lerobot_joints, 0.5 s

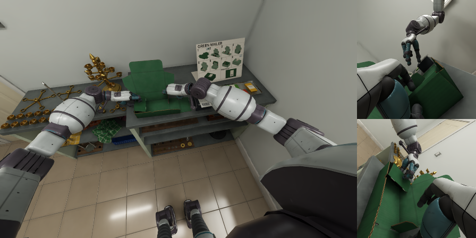R joints 46 46 -46 109 48 -35 -24, 710 -110 124, 54 8 -84, 37 87 32, 53, tips 23 8 153, 21 108 155, 8 55 93. L joints 62 35 -54 64 128 -66 -104, 758 126 61, 16 -54 -83, 15 84 -52, 19, tips 24 -30 133, 25 -86 135, 9 -54 93. Torso joints 530. Base. Camera 144 -17 694, 54 -13 -83, -24 -97 0
{"right_j1.pos": 46.4, "right_j2.pos": 45.8, "right_j3.pos": -46.3, "right_j4.pos": 109.3, "right_j5.pos": 47.9, "right_j6.pos": -35.2, "right_j7.pos": -23.8, "right_grip.pos": 44, "right_thumb_x.pos": 22.6, "right_thumb_y.pos": 8.4, "right_thumb_z.pos": 153.1, "right_index_x.pos": 21.2, "right_index_y.pos": 108.0, "right_index_z.pos": 154.9, "right_middle_x.pos": 8.1, "right_middle_y.pos": 54.8, "right_middle_z.pos": 93.0, "left_j1.pos": 61.6, "left_j2.pos": 35.1, "left_j3.pos": -53.8, "left_j4.pos": 63.8, "left_j5.pos": 127.6, "left_j6.pos": -66.2, "left_j7.pos": -104.1, "left_grip.pos": 16, "left_thumb_x.pos": 24.2, "left_thumb_y.pos": -30.4, "left_thumb_z.pos": 133.0, "left_index_x.pos": 25.3, "left_index_y.pos": -85.7, "left_index_z.pos": 134.9, "left_middle_x.pos": 8.5, "left_middle_y.pos": -53.8, "left_middle_z.pos": 93.1, "t1.pos": 530.0, "forward.pos": 0.0, "left.pos": 0.0, "turn_left.pos": 0.0}

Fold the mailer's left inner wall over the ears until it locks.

{"right_j1.pos": 36.2, "right_j2.pos": 43.0, "right_j3.pos": -36.2, "right_j4.pos": 107.4, "right_j5.pos": 45.3, "right_j6.pos": -27.4, "right_j7.pos": -10.4, "right_grip.pos": 45, "right_thumb_x.pos": 21.6, "right_thumb_y.pos": 8.0, "right_thumb_z.pos": 153.6, "right_index_x.pos": 21.4, "right_index_y.pos": 107.7, "right_index_z.pos": 154.5, "right_middle_x.pos": 8.1, "right_middle_y.pos": 54.8, "right_middle_z.pos": 92.9, "left_j1.pos": 61.6, "left_j2.pos": 34.9, "left_j3.pos": -53.8, "left_j4.pos": 63.5, "left_j5.pos": 127.6, "left_j6.pos": -66.3, "left_j7.pos": -104.3, "left_grip.pos": 15, "left_thumb_x.pos": 24.2, "left_thumb_y.pos": -31.2, "left_thumb_z.pos": 133.0, "left_index_x.pos": 25.2, "left_index_y.pos": -84.3, "left_index_z.pos": 134.7, "left_middle_x.pos": 8.3, "left_middle_y.pos": -54.8, "left_middle_z.pos": 94.1, "t1.pos": 529.8, "forward.pos": 0.0, "left.pos": -0.1, "turn_left.pos": 0.0}
